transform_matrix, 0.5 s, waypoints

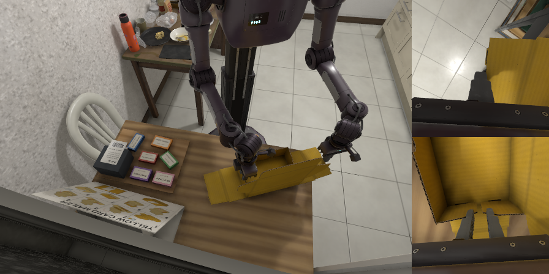R 467 -129 73, 6 0 -100, 100 5 6, 21. L 448 254 22, 6 1 -100, 5 -100 -1, 0. Base. Camera 804 -309 906, -55 6 -83, 18 98 -5
right matrix: -0.048 0.997 0.055 0.467 0.999 0.048 -0.003 -0.129 -0.006 0.055 -0.998 0.073; gripper: 0.021
left matrix: 0.997 0.049 0.058 0.448 0.048 -0.999 0.011 0.254 0.059 -0.008 -0.998 0.022; gripper: 0.000
base: 0.000 0.000 0.000

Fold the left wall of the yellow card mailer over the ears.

right matrix: -0.049 0.998 0.033 0.465 0.999 0.049 -0.001 -0.129 -0.002 0.033 -0.999 0.061; gripper: 0.023
left matrix: 0.989 0.036 0.142 0.449 0.045 -0.997 -0.059 0.228 0.140 0.065 -0.988 0.062
